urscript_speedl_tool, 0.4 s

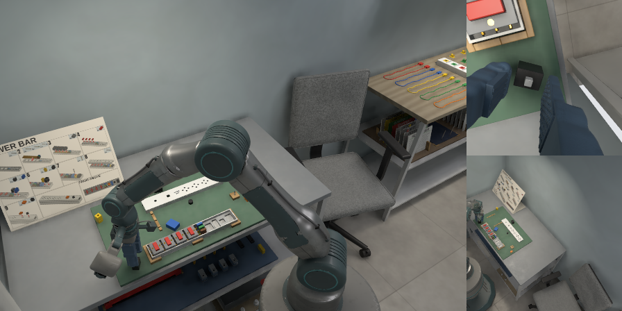R -299 998 678, 0 99 -10, 1 -10 -99, 35. Base. Camera 1862, 1 64 77, 100 -1 0

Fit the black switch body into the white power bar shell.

speedl(in_tool([-0.002, -0.004, 0.018, 0.00, 0.00, 0.01]), a=5)
rq_move(155)
set_base([0.000, 0.000, 0.000])
